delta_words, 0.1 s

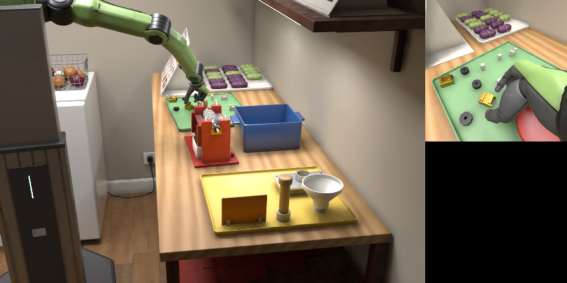R -101 705 2050, -45 85 26, 68 14 72, 27, tips 15 18 124, 15 76 125, 6 44 74, -10 40 66. Base. Camera 763, 0 40 91, 100 1 0

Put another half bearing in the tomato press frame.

R down 7 away 1 tipaway 1 cw 1 tipright 2 open 1t500500500i500500500m500500500r500500501 B500500500
